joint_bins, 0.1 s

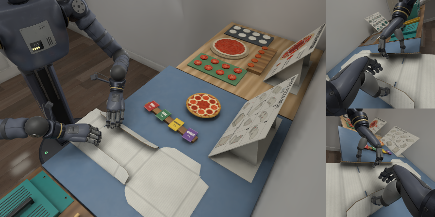R joints 48 46 -59 101 80 -44 -8, 532 -96 50, -2 30 -95, 63 74 22, 56, tips 16 6 125, 21 77 125, 4 77 125, -12 78 122, -28 80 109. L joints 29 23 -37 106 46 -63 6, 524 17 49, 3 -30 -95, -75 63 -22, 55, tips 16 -7 125, 21 -77 126, 4 -78 125, -12 -78 122, -28 -80 109. Torso joints 720. Base. Camera 1118 -333 821, -44 54 -72, 75 66 3

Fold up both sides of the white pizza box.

128 128 128 128 128 128 128 106 128 130 128 128 128 128 128 128 128 128 128 128 128 128 128 128 128 128 128 128 128 128 106 128 126 128 128 128 128 128 128 128 128 128 128 128 128 128 128 128 128 128
